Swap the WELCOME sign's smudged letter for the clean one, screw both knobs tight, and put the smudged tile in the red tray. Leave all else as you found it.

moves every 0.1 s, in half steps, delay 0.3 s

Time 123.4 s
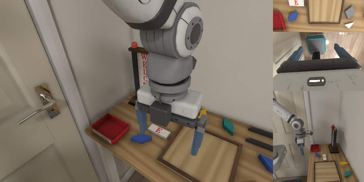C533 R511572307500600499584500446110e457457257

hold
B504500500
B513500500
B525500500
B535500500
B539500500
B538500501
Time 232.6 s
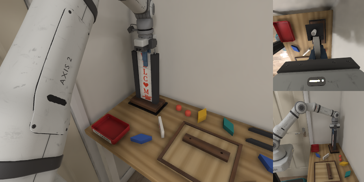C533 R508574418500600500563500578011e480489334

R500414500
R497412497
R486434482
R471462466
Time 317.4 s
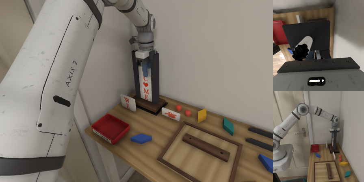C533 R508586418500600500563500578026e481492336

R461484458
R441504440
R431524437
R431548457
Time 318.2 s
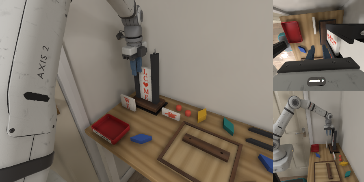C533 R494579405500600500563500578026e473478325

R473578524
R486560514
R496538506
R498516501
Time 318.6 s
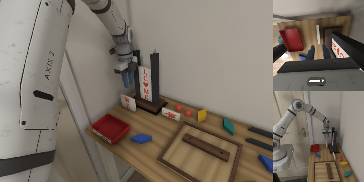C533 R483597409500600500563500578026e469485334

hold
R499500498
hold
hold
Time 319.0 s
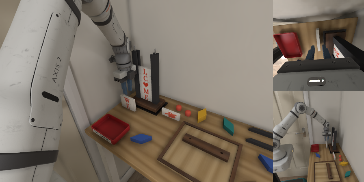C533 R481606411500600500563500578026e469490338

hold
R500510500
R500522500
R502540499
R502552499
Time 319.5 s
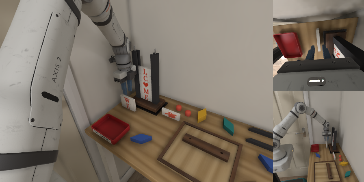C533 R481606411500600500563500578026e469490338

R502558499
R500560500
R500558500
R500556500
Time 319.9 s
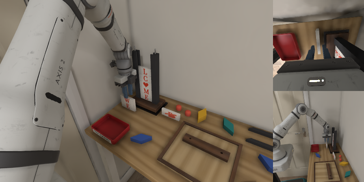C533 R481613411500600500563500578026e470494341

R500546500
R500532500
R500514500
hold
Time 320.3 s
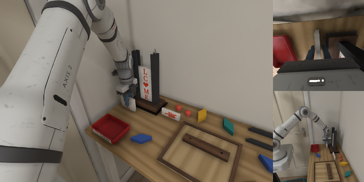C533 R481623411500600500563500578026e471501346

hold
R499500498499502498474
hold
R500500500500500500500
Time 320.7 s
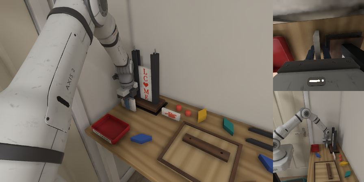C533 R481629411500600500563500578026e471503347

R500500500
hold
hold
hold
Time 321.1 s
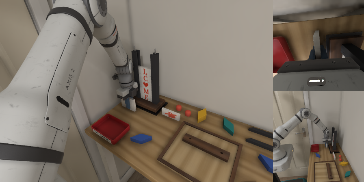C533 R481629411500600500563500578012e471503347

hold
R500486500
R500468500
R500438500
R499412498
R505392496
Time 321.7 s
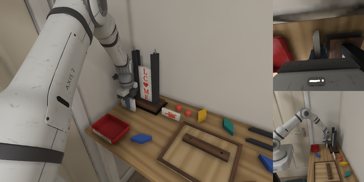C533 R481629411500600500563500578011e471503347

R510382492
R516380487
R522382485
R527384482
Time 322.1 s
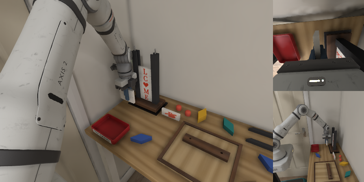C533 R482613411500600500563500578011e470493341

R531384485501500502500
R533384491
R534386495502500504500
R538386502502498506500
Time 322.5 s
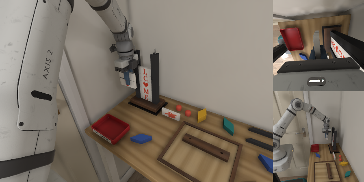C533 R486589408500600500563500578011e470482330

R540390507505498507500
R542400517505500507500
R546420527505500507500
R546460539
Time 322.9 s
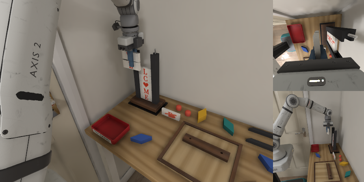C533 R493565407498600501563500578011e472475321

R547496546503500501500
R536516541
R525514529
R512508513
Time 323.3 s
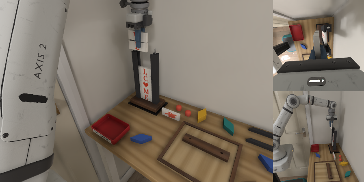C533 R501549411494600504563501578011e476477322

hold
hold
hold
hold
